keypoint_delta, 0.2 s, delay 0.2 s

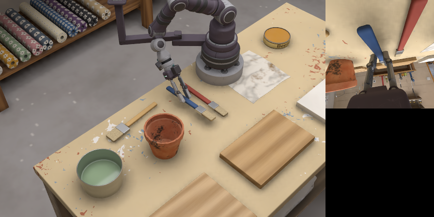R 37 1060 1051, 43 76 -48, 71 4 70, 16. Camera 1102, -2 73 68, 100 3 0

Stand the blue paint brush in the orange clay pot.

R482445460522478491482494474
